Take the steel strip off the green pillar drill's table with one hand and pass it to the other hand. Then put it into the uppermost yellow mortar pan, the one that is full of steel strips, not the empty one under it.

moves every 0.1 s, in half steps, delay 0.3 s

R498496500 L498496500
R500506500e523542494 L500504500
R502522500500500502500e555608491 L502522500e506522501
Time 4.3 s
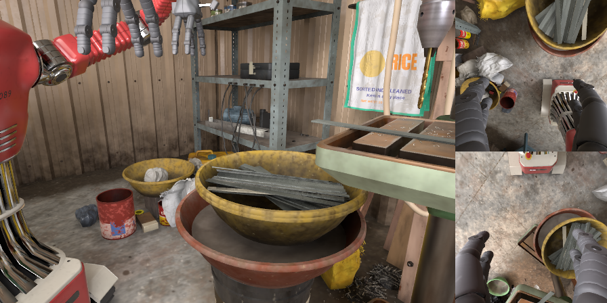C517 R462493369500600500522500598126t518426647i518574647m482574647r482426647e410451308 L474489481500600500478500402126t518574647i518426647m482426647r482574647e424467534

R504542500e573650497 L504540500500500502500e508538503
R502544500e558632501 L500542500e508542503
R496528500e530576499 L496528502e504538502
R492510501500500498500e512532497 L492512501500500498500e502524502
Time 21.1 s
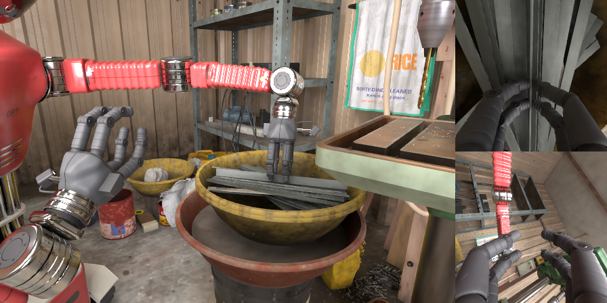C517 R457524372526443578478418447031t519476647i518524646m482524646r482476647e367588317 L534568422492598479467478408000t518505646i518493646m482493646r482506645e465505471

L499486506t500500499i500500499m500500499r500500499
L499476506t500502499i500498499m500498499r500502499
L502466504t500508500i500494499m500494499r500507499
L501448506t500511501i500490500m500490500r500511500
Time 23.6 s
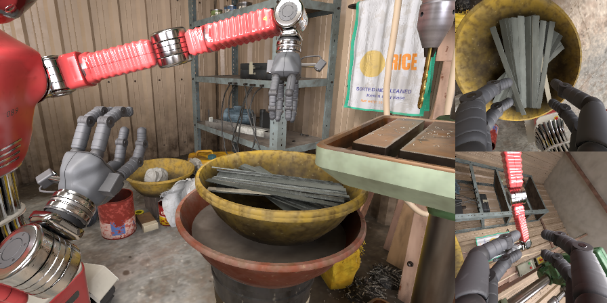C517 R457524372526443578478418447031t519476647i518524646m482524646r482476647e367588317 L536530427492597479468478408059t518538647i518463647m482462647r482538646e463487463

hold
hold
hold
hold
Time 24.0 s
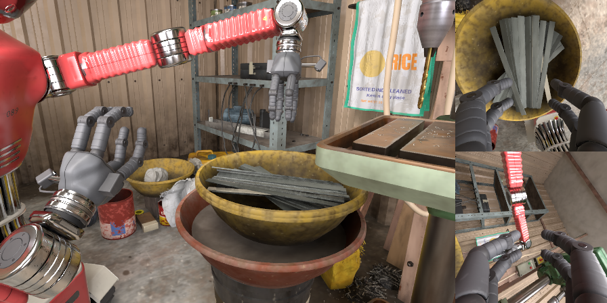C517 R457524372526443578478418447031t519476647i518524646m482524646r482476647e367588317 L536530427492597479468478408059t518538647i518463647m482462647r482538646e463487463

done
